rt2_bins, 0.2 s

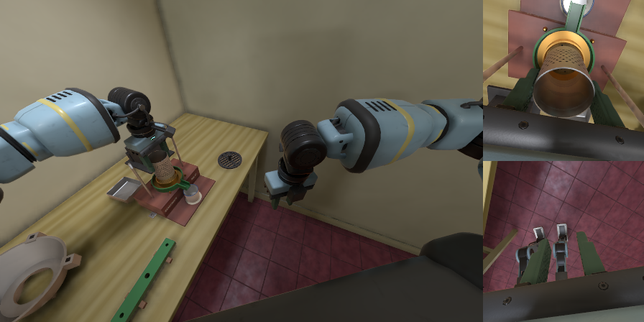R 395 -177 171, 1 0 -100, 7 -100 0, 36. L 632 180 176, 0 0 -100, -82 57 0, 64. Base. Head -12 45. Camera 186 -17 570, 69 -15 -71, -21 -98 0

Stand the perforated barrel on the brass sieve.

0 128 128 128 128 128 128 172 128 128 123 128 128 128 119 128 128 128 128 128
